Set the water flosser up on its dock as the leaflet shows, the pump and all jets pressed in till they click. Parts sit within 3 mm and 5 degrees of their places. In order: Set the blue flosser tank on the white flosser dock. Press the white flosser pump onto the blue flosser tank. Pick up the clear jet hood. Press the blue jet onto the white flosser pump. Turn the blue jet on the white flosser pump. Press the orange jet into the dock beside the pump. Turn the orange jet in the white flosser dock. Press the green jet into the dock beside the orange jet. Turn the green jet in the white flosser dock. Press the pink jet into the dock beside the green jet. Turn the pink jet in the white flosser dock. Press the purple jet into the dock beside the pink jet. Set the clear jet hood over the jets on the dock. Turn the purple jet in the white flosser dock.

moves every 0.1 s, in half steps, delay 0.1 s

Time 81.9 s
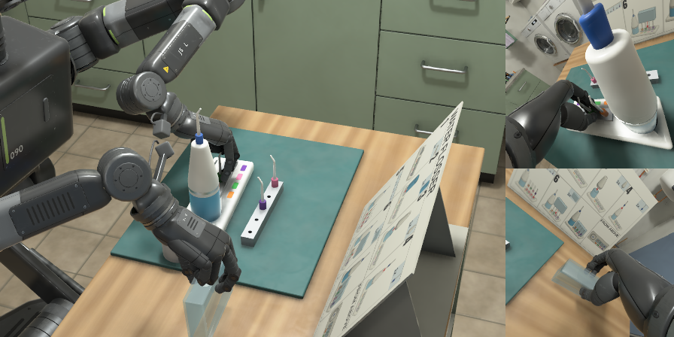C537 R476714465500600500596500472028t515523624i523567625m506567625r490543556l478542551e380675443 L477726549512599493403510477003t515463624i524446625m505443626r490457556l478458551e478660615

Lt502486495i498507497m500508496
Lt500497499i500502499m500502499
Lt500501500i500499500m500499500
Lt500501500i500499500m500499500
Lt500502500i500498500m500498500
Lt500502500i500498500m500498500
Lt500507500i500491500m500493500r500501502l500501501
Lt500505500i500491500m501493500r500503503l501502505
L500498502m501496500r500501505l500501504
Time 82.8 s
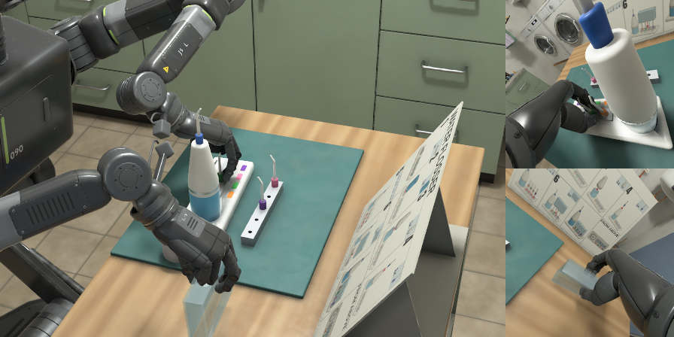C537 R476714465500600500596500472028t515523624i523567625m506567625r490543556l478542551e380675443 L477726549512599493403510477018t515470624i524437625m505436626r490458558l478460552e478660615

Li500498500r500501503l501502504
L500498502498502500500i500501500m501501499r500499504l500501504
L498500504498508500500r500500504l501501504
L496500506496516498500
L499498508492524499500r500500502
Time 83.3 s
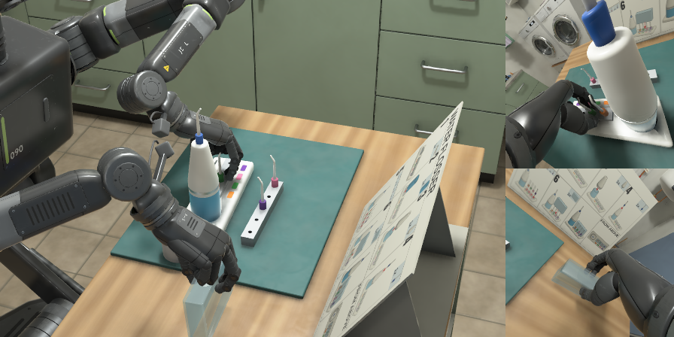C537 R476714465500600500596500472028t515523624i523567625m506567625r490543556l478542551e380675443 L477727549511599491402510482020t515470624i524436625m506436625r490459564l479461559e478660618

L499496508490530499500r500500502
L501496508490536499500r500501501
L498496506490538499500r500501501
Rt500515496 L500498504494540498500e494516567
L500498502498540500500
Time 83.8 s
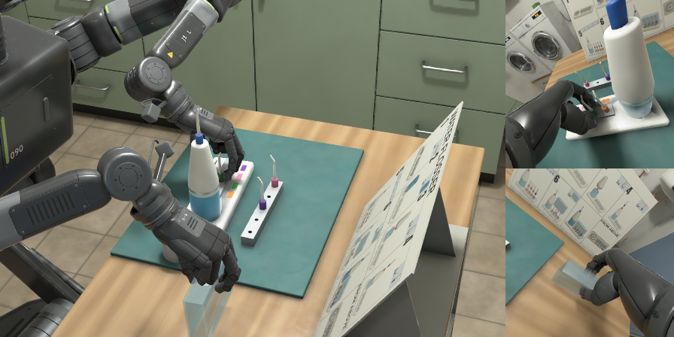C537 R476714465500600500596500472028t515523624i523567625m506567625r490543556l478542551e380675443 L477726550508598481401510511020t515470624i524436625m507436625r490460566l479461559e477664633

L500498502500540500500
L500498502498538500500
L500498502498538500500
L500498502498536500500e485512545
L500498502500528500500
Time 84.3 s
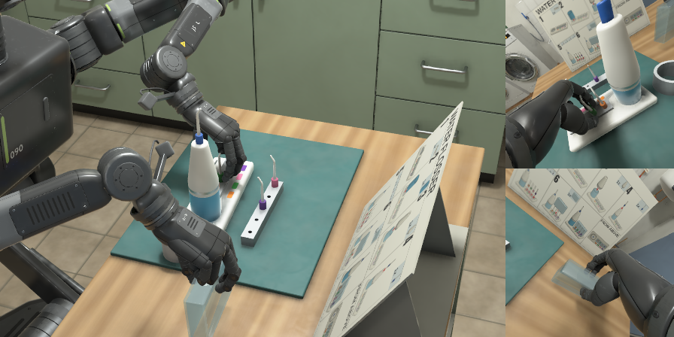C537 R476714465500600500596500472028t515523624i523567625m506567625r490543556l478542551e380675443 L477726550502598479410510542020t515470624i524436625m507436625r490460566l479461559e475668646

L500496502500518500500
L498496500
hold
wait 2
Lt500496500i500504500m500503500
Lt500495500i500505500m500504500
